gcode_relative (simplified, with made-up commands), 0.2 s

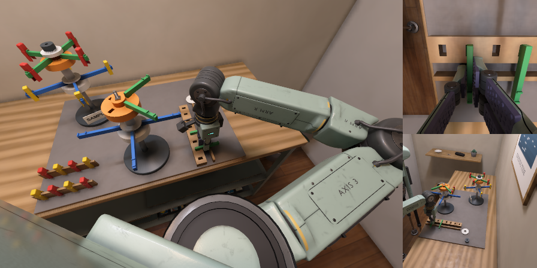R 524 112 51, 0 0 -100, 81 58 0, 7. Base. Camera 225 24 537, 56 19 -81, 33 -95 0

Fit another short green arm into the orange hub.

G91 G1 X0.0 Y0.0 Z15.8 A0.0 B0.0 C-0.3 S0.1
